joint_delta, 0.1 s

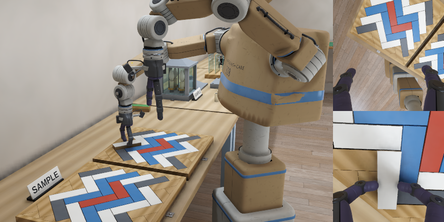R joints 83 22 -107 60 -69 3 30, 469 -276 41, 0 0 -100, -17 99 0, 32, tips 0 -26 131, 0 23 131. L joints 130 7 -124 77 -73 44 -115, 442 167 330, 0 0 -100, 0 -100 0, 126, tips 0 75 146, 0 -74 147. Torso joints 571. Base. Camera 665 1171 638, -24 -92 -30, -97 25 -1

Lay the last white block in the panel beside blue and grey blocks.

R495498499495505499497485t500510496i500485493 B500500500
